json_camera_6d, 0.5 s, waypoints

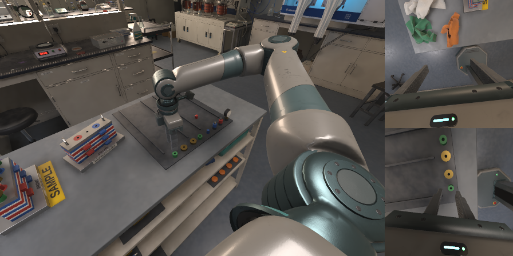R -79 63 667, 0 74 68, 43 61 -66, 40. L -502 210 55, 1 74 68, 73 -47 50, 128. Base. Head -43 42. Camera 574, 0 -74 -68
{"right": {"position": [-0.079, 0.063, 0.667], "rotation": [0.901, -0.292, 0.322, 0.435, 0.610, -0.662], "gripper": 0.040}, "left": {"position": [-0.502, 0.210, 0.055], "rotation": [-0.686, -0.488, 0.539, 0.727, -0.466, 0.503], "gripper": 0.128}, "base": [0.000, 0.000, 0.000], "head": [-0.756, 0.739]}

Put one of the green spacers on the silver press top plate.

{"right": {"position": [-0.072, 0.076, 0.674], "rotation": [0.727, -0.463, 0.507, 0.686, 0.492, -0.535], "gripper": 0.040}, "left": {"position": [-0.502, 0.211, 0.055], "rotation": [-0.687, -0.487, 0.540, 0.727, -0.467, 0.503], "gripper": 0.128}, "base": [0.000, 0.000, -0.001], "head": [-0.754, 0.739]}
